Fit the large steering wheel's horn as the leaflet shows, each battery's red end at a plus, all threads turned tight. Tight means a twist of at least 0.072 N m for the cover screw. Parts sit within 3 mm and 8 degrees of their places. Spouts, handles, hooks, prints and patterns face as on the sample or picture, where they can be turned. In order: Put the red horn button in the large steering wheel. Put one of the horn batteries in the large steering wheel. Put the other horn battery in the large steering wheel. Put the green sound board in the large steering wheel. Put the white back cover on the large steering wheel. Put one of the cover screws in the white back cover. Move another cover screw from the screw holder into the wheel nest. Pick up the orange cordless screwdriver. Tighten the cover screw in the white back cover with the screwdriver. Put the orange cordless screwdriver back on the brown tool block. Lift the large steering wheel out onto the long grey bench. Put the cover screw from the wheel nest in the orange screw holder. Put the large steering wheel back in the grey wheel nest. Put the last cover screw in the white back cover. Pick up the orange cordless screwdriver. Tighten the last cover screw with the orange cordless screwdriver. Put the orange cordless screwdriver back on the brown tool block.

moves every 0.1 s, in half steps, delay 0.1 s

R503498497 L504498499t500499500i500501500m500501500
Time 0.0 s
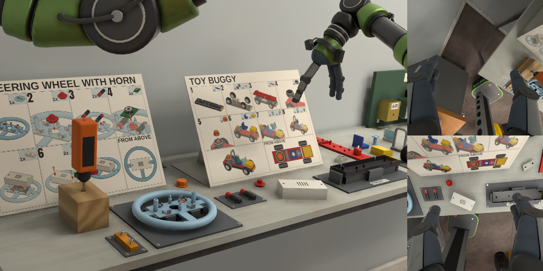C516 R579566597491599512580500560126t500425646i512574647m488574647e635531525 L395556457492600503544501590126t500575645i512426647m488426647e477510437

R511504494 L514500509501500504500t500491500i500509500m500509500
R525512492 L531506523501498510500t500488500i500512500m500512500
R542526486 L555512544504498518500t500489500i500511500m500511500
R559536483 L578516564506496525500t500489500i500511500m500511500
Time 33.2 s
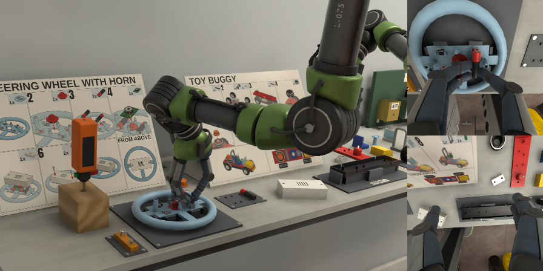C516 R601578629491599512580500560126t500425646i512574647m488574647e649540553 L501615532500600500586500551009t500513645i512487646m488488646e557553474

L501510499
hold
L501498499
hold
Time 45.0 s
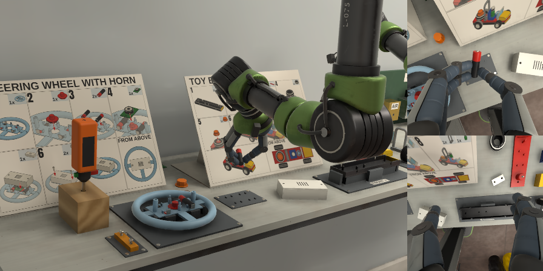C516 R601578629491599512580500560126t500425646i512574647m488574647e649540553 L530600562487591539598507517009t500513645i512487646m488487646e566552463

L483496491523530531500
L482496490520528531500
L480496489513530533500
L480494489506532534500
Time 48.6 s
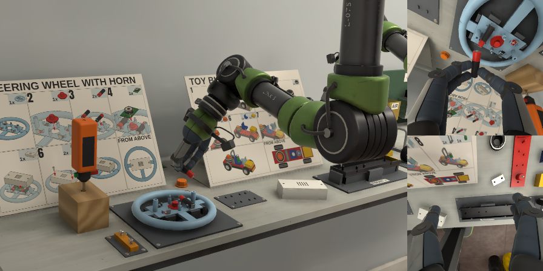C516 R601578629491599512580500560126t500425646i512574647m488574647e649540553 L496599539471590531443510418009t500513645i512487646m488487646e567552461

L473504476465532487500
L473506476468532484500i500509496
L472506474469532483500
L472508472470532482500
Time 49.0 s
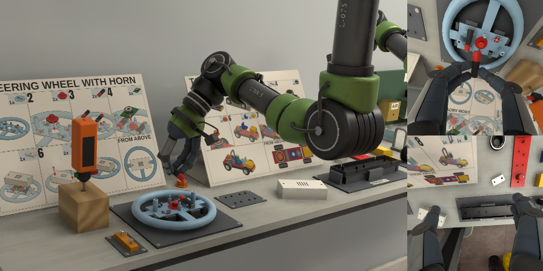C516 R601578629491599512580500560126t500425646i512574647m488574647e649540553 L491600535483597516429500429009t500513645i512487646m488487646e564553467

L472512472475532480500
L473518473479530482500
L479530476484524484500
L483540480489518489500
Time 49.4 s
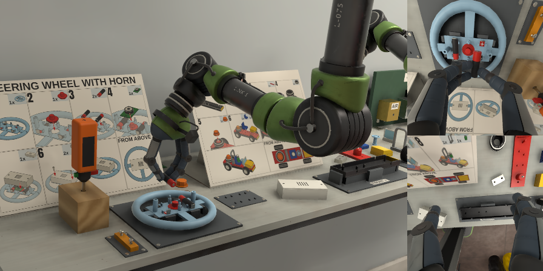C516 R601578629491599512580500560126t500425646i512574647m488574647e649540553 L487603530496600504418499443009t500513645i512488646m488487646e560553472

L492546486
L497544489
L500530494
hold
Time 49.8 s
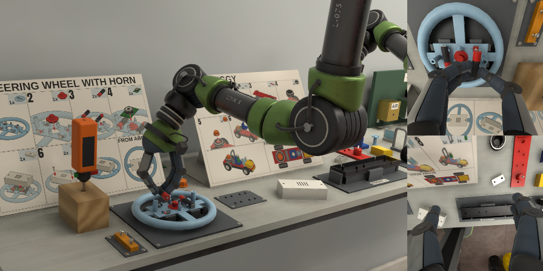C516 R601578629491599512580500560126t500425646i512574647m488574647e649540553 L485611528500600500414500448009t500513645i512488646m488487646e559553474

hold
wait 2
L501500499
L501502499
L503506500
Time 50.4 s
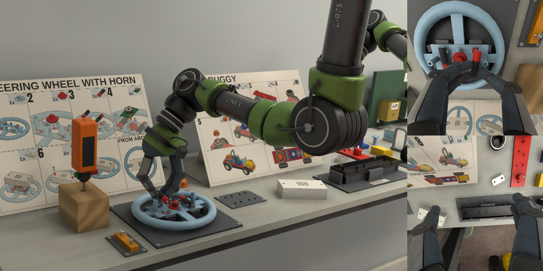C516 R601578629491599512580500560126t500425646i512574647m488574647e649540553 L485612528500600500414500448009t500513645i512488646m488487646e559553473

L503508500
L501510499
L501510499
L501510499
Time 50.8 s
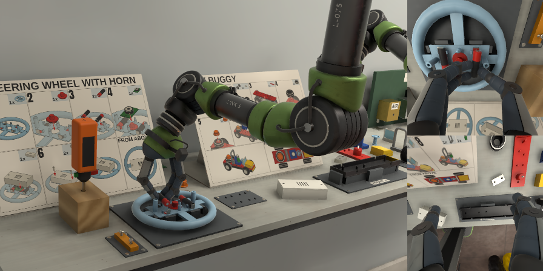C516 R601578629491599512580500560126t500425646i512574647m488574647e649540553 L485613528500600500414500448009t500513645i512488646m488487646e559553473

L501510499
L501510499
L501512499
hold
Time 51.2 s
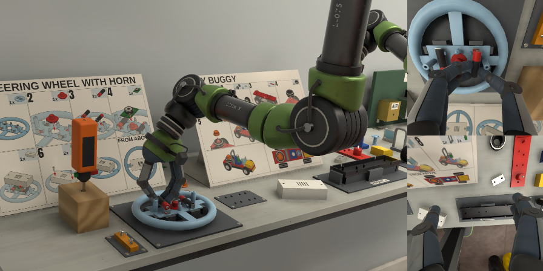C516 R601578629491599512580500560126t500425646i512574647m488574647e649540553 L485615528500600500414500448009t500513645i512488646m488487646e559553473

L501506499
L501498499
hold
hold
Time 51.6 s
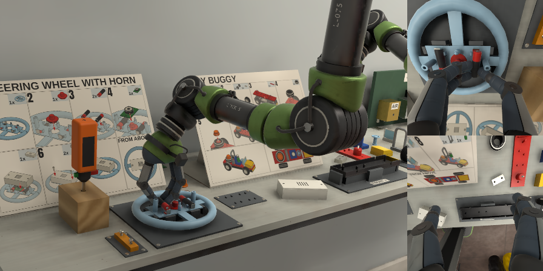C516 R601578629491599512580500560126t500425646i512574647m488574647e649540553 L485616528500600500414500448008t500513645i512488646m488487646e559553474

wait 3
Lt500495498i500505498m500503499
Lt500499500i500501500m500501500
Lt500501500i500499500m500499500
Lt500502500i500498500m500498500
hold
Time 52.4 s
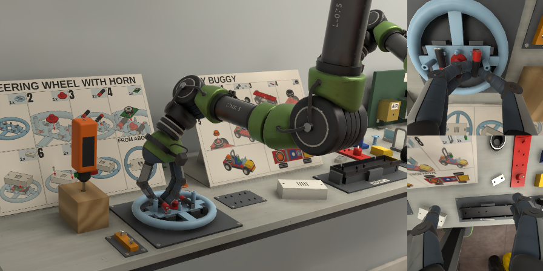C516 R601578629491599512580500560126t500425646i512574647m488574647e649540553 L485616528500600500414500448011t500515645i512486646m488486646e559553474

hold
hold
L500500500m500498500
L499500501
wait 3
